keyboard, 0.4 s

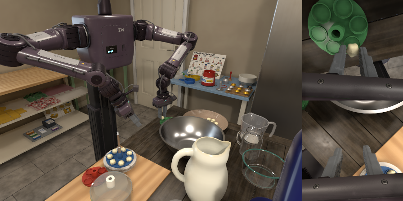R -62 463 754, 51 85 12, 24 -1 -97, 35. L 65 573 1003, 0 100 0, -83 0 -56, 22. Base. Camera 618, 0 43 90, 100 0 0

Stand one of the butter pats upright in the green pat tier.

L> f20 x1
